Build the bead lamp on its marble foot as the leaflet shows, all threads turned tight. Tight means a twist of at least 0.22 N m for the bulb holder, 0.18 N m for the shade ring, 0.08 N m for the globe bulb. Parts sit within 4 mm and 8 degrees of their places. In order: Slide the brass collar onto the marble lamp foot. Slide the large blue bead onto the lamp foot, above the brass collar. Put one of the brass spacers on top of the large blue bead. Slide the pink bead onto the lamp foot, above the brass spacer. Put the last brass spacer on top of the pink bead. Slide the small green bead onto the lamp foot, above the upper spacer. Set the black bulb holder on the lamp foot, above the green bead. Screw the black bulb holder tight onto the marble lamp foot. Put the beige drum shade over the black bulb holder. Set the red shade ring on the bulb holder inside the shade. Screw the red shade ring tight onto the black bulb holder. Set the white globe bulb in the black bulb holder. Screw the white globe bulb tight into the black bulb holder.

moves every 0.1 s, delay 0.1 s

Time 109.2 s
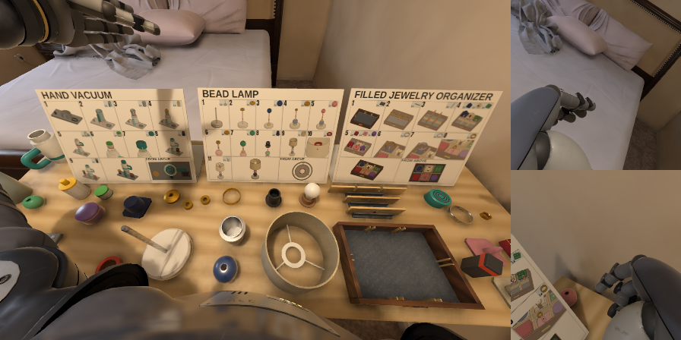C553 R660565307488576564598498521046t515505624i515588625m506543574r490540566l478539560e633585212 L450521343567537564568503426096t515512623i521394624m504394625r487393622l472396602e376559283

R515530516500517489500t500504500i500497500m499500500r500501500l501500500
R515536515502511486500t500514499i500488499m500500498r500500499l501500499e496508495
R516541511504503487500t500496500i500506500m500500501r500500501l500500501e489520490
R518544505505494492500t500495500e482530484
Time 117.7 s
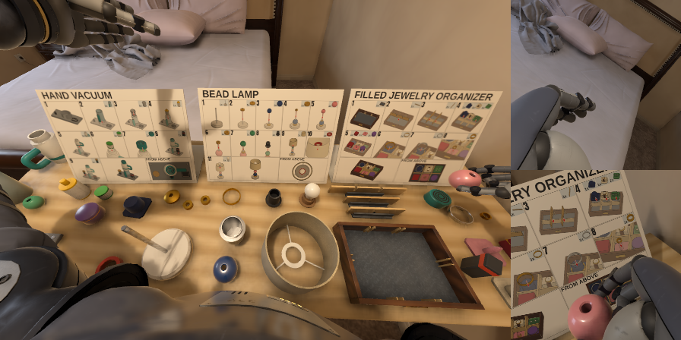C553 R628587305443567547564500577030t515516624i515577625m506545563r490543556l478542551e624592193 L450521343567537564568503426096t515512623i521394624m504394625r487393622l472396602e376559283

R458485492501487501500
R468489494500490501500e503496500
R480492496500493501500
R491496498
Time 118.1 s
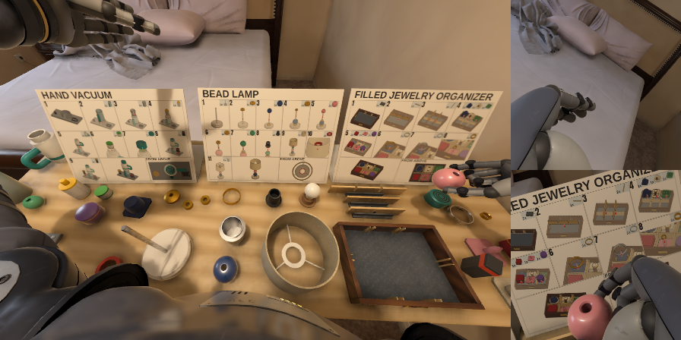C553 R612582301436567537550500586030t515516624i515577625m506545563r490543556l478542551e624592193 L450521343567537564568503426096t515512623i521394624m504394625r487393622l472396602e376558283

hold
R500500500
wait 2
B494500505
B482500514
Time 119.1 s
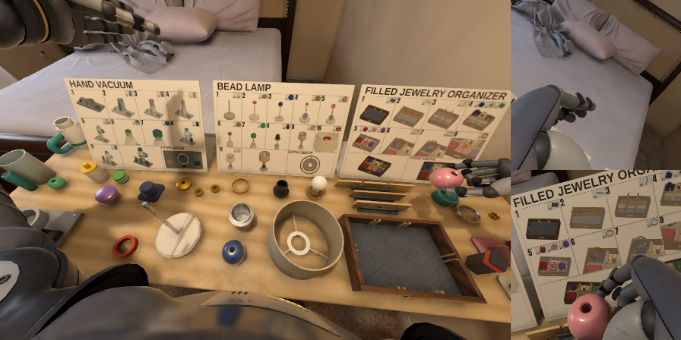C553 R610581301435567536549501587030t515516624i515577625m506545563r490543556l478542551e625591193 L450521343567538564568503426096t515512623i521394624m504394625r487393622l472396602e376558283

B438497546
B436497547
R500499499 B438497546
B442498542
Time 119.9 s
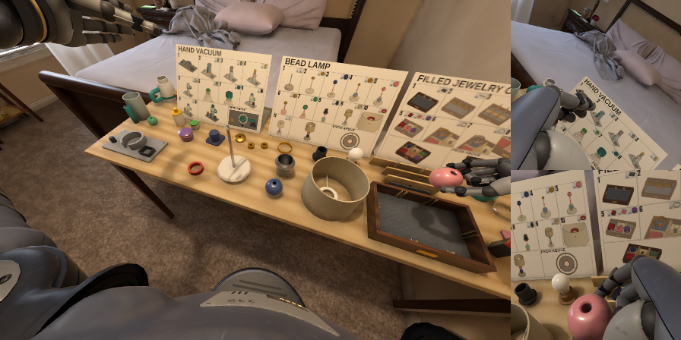C553 R610581301435567536549500587030t515516624i515577625m506545563r490543556l478542551e625591194 L449520343568537564568504426096t515512623i521394624m504394625r487393622l472396602e376559283

R501501501 L502501504 B493500506
R501502502
hold
hold
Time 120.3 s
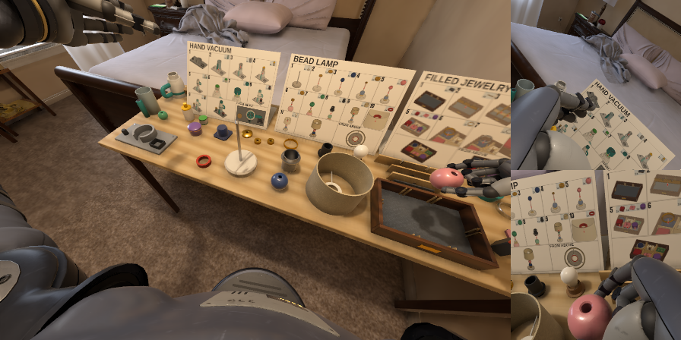C553 R610581301435567536549500587030t515516624i515577625m506545563r490543556l478542551e624591193 L449521343568537564567503426096t515512623i521394624m504394625r487393622l472396602e376559283

hold
R500499499
hold
hold
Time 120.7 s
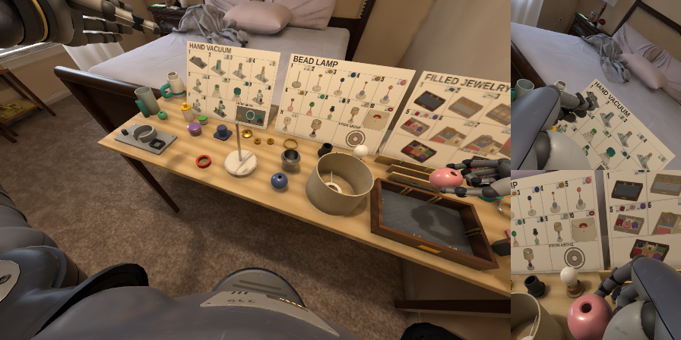C553 R610581301435567536549500587030t515516624i515577625m506545563r490543556l478542551e625591193 L449520343568537564568503426096t515512623i521394624m504394625r487393622l472396602e376559283

hold
hold
Lm500502500
Li498500500m500519499r500511501l500502501
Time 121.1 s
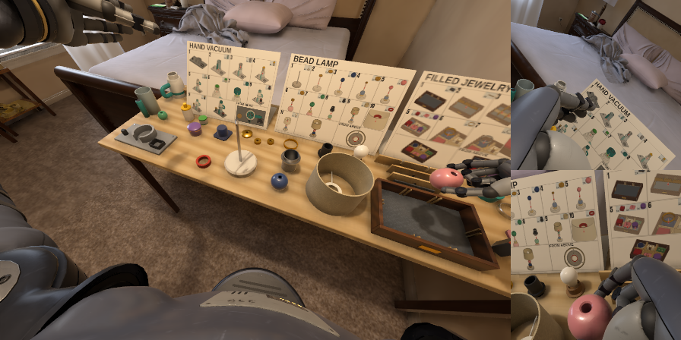C553 R610581301435567536549500587030t515516624i515577625m506545563r490543556l478542551e625591193 L449520343567537564568503426096t515512623i521394624m504394625r487393622l472396602e376559283

Li496500500m500544485r500542494l502524507
Li495500500m502555462r502563467l506554496
Lm502540457r503550448l507561468
Li498500500m502517469l505538455
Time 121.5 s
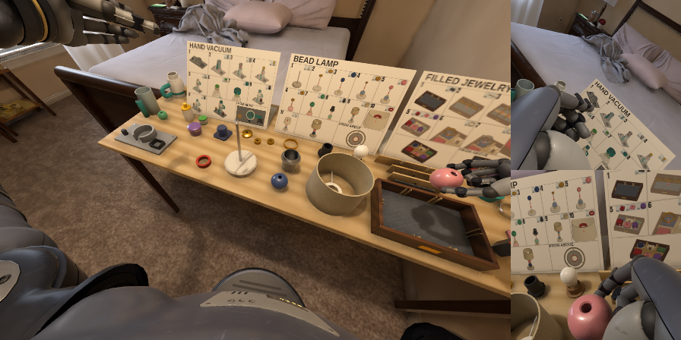C553 R610581301435567536549500587030t515516624i515577625m506545563r490543556l478542551e624591193 L449520343567537564568503426080t515512623i517394624m504440609r488438613l474424609e376559283

Ll501511465
Lm500501494l500500486
Lt500499500i500501500m500500496r500500495l500499494
L502504502499502501500t500491501i500509501
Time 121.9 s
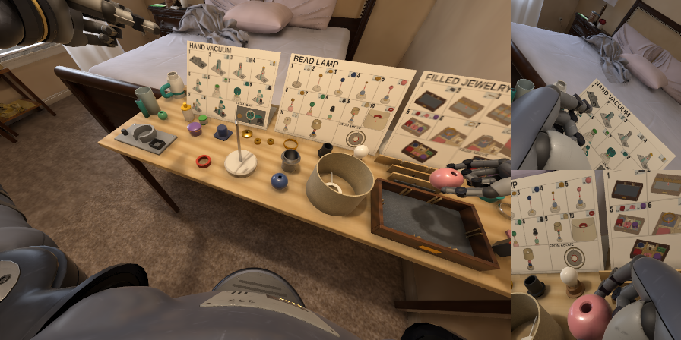C553 R610581301435567536549500587030t515516624i515577625m506545563r490543556l478542551e624591193 L449520343567537564568503426072t515512623i515395624m506457577r490460571l478462563e376559283

L505511506498505502500t500487501i500512501
L509521513497509503500t500486499i500515495
L513531519496513505500t500488494i500509497
L516538522496516507500t500494495i500505494
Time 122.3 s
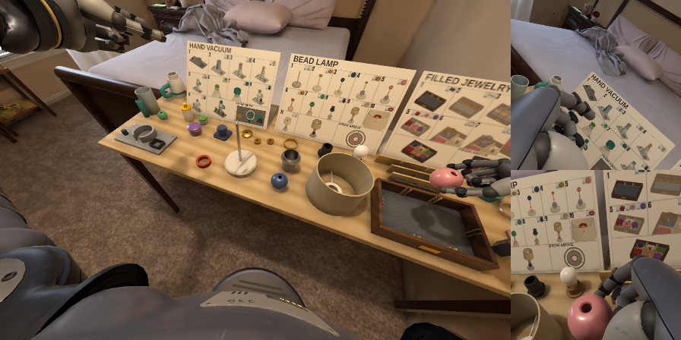C553 R610581301435567536549500587030t515516624i515577625m506545563r490543556l478542551e624591193 L452526346571541557562503421052t515499624i515409624m506456575r490460566l478461560e375561282

L517540524495517508500t500496499i500503500
L519541525495518509500t500491502i500511497m500500497r500499498l501499498
L520541525496518509500t503500498i499500499m500500499r500499500l501500500
L520541525497518509500t500502497
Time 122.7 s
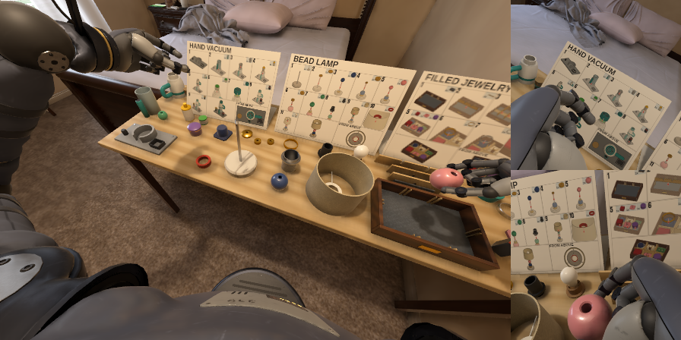C553 R610581301435567536549500587030t515516624i515577625m506545563r490543556l478542551e625591193 L460543355577553535540503408039t515490621i516417620m506456574r490460566l479461559e377567282

L520540524498518510500m500500502r500500501l500500501
L520541524499518510500i500498500m500500501
L520541525499518510500
L520541525499518510500
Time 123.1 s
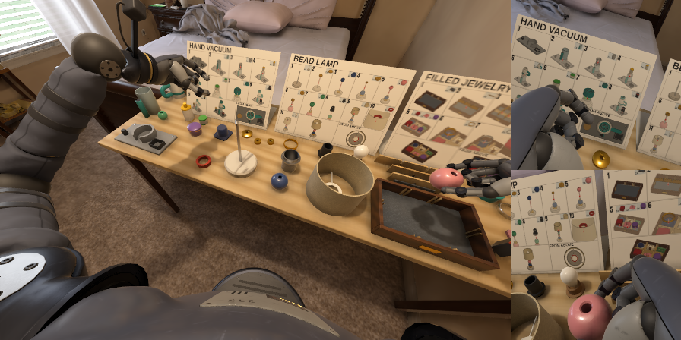C553 R610581301435567536549500587030t515516624i515577625m506545563r490543556l478542551e625591193 L468561365575565511512503401042t515492618i515414619m506456574r490460566l479461560e384575290

L521540525500519510500
L521540525501519510500
L521540524502518510500
L521540524503518509500
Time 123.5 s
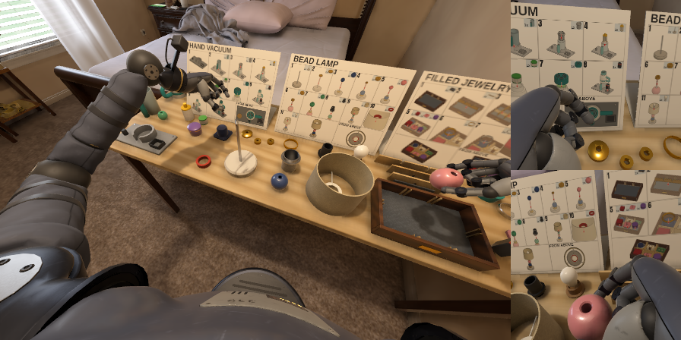C553 R610581301435567536549500587030t515516624i515577625m506545563r490543556l478542551e625591193 L477580375564576490483502401042t515492618i515414619m506456574r490460566l479461560e396580300

L521540524503519508500
L521541524503519508500
L520542523503518508500
L518542520503516507500
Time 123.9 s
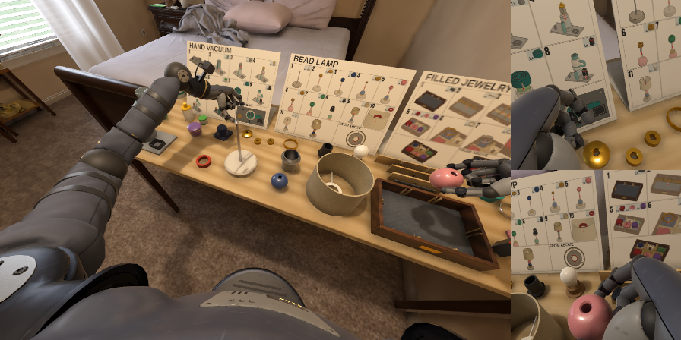C553 R610581301435567536549500587030t515516624i515577625m506545563r490543556l478542551e625591193 L486598385550584476456501410042t515492618i515414619m506456574r490460566l479461560e412583310

L515542516503513505500
L510536511503509503500
L504526506502504502500
L500514503
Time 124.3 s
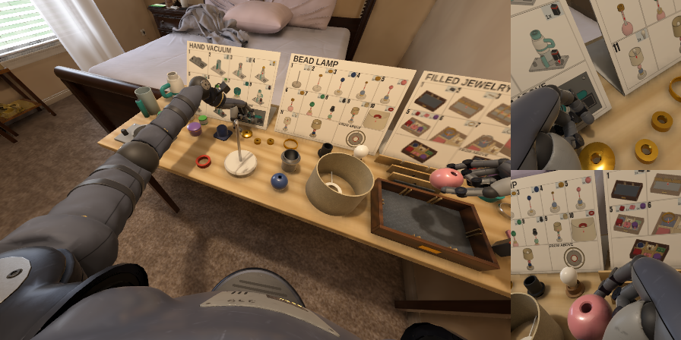C553 R610581301435567536549500587030t515516624i515577625m506545563r490543556l478542551e624591193 L492616392538588470438500422042t515492618i515414619m506456574r490460566l479461560e428583315

L499505501501500500500
hold
hold
L500505500
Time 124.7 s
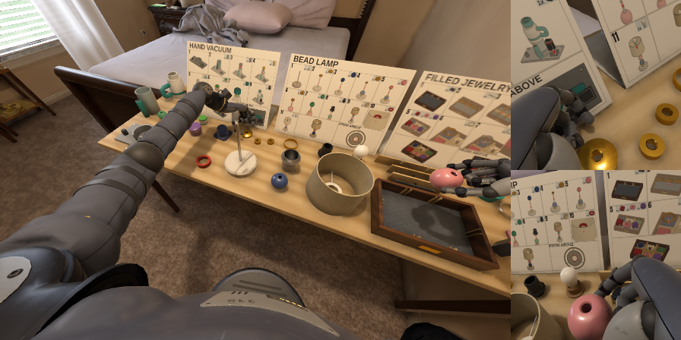C553 R610581301435567536549500587030t515516624i515577625m506545563r490543556l478542551e624591193 L492619393537588471437500422042t515492618i515414619m506456574r490460566l479461560e430584316

L500511500
L500514500
L499515500
L500512500
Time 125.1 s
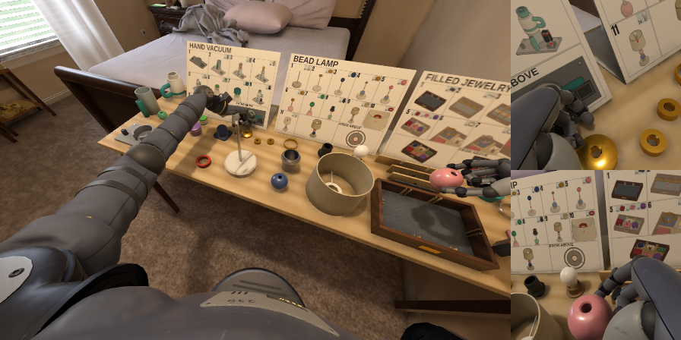C553 R610581301435567536549500587030t515516624i515577625m506545563r490543556l478542551e624591193 L492623393537588471437500422042t515492618i515414619m506456574r490460566l479461560e431585315

L500508500t500497496i500504493
L500505500t500495492
Li500504492
L500502500t500495493i501504494
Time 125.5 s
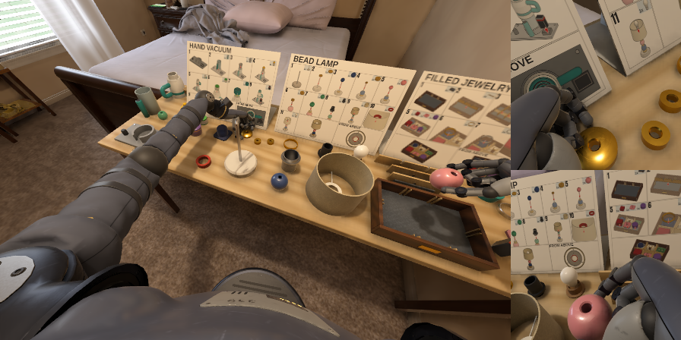C553 R610581301435567536549500587030t515516624i515577625m506545563r490543556l478542551e624591193 L492627393537588471437500422037t516489614i515418613m506456574r490460566l479461560e432586315

L500502500t500495495i501505496
Lt501496497i501505498
Lt501495499i501505500
Lt501495499i500502500
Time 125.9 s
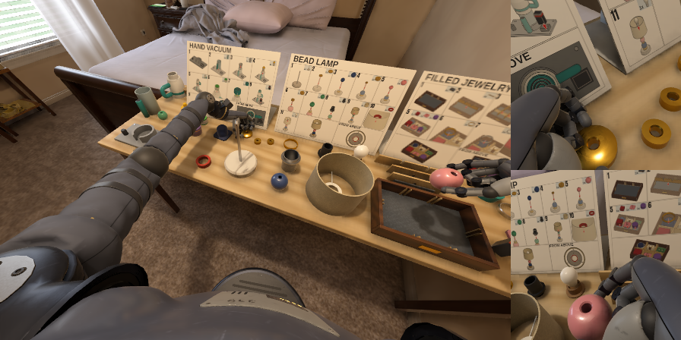C553 R610581301435567536549500587030t515516624i515577625m506545563r490543556l478542551e624591193 L492628393537588471437500422028t516483607i516424608m506456574r490460566l479461560e432587315

Lt500499500
Lt500497499i500503499m500500498r500500498l500500498
Lt500497499i501504499m500500497r500500497
Lt500496499i501505499m500500497l501500497
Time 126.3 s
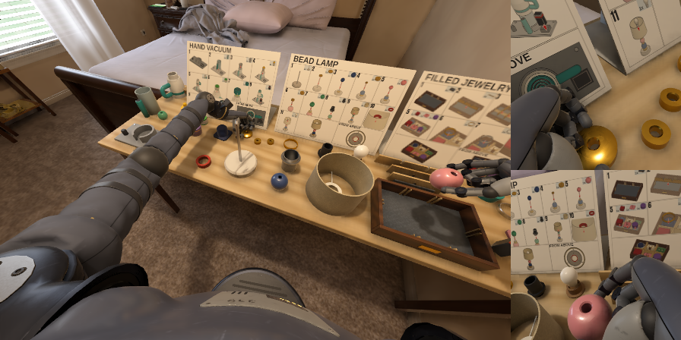C553 R610581301435567536549500587030t515516624i515577625m506545563r490543556l478542551e624591193 L492628393537588471437500422027t516482607i516424608m506456573r490460565l479461559e432587315

L499497500m500500497r500500497
L499492500m500500497r500500497l501500497
L500486499m500500497e494493502
L500480498m500500497r500500497l500500498
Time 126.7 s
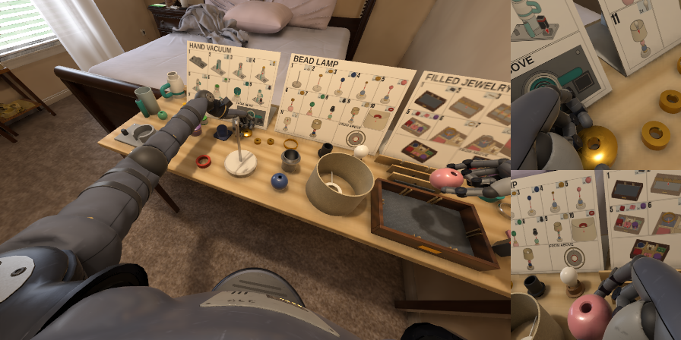C553 R610581301435567536549500587030t515516624i515577625m506545563r490543556l478542551e624591193 L492626393537588471437500422027t516482607i517424608m506456569r491460562l479461555e432586315

L499468493500499500500
L498459487500497500500m500500497r499499498l500499498
L498454479500496500500
L497454474500495500500
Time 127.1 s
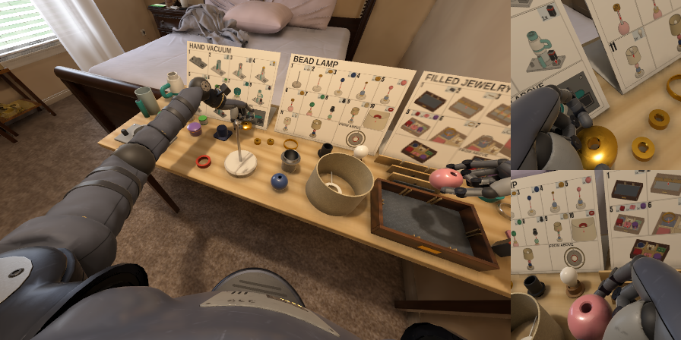C553 R610581301435567536549500587030t515516624i515577625m506545563r490543556l478542551e624591193 L491612389537588472440500420027t516482607i517424608m506456566r490459559l479460553e425583314

L496455471499495500500m500499499r500499499l500499499
L495456470499494500500e472489492
L495457469500493499500e473487492
L494458467500492499500
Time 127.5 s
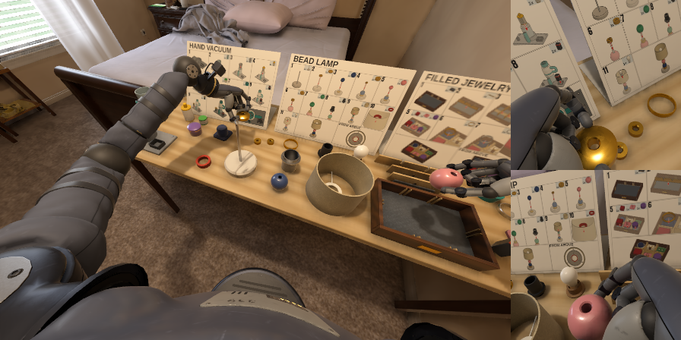C553 R610581301435567536549500587030t515516624i515577625m506545563r490543556l478542551e624591193 L490592377540589476448500415027t516482607i517424608m506455564r490458558l478459552e412580311

L495459464499491500500
L496463462499489500500
L498470459500486500500
L499477458500485500500
